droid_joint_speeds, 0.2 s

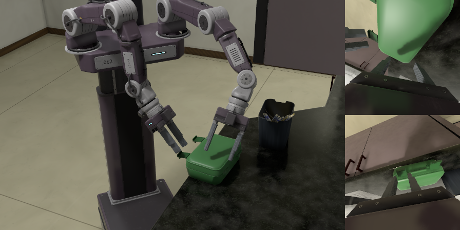R joints -22 66 107 -20 -34 3, 505 48 89, 50 41 -76, -64 77 0, 35. L joints 11 79 57 53 45 -89, 617 147 109, 29 -52 -80, 67 71 -22, 77. Torso joints 844. Camera 1752 -391 979, -82 27 -50, 33 94 -3

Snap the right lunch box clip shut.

[0.00, -0.01, 0.00, 0.00, 0.03, 0.01, 0.71, 0.02, 0.03, -0.03, 0.06, 0.03, -0.06, 0.30, 0.000]
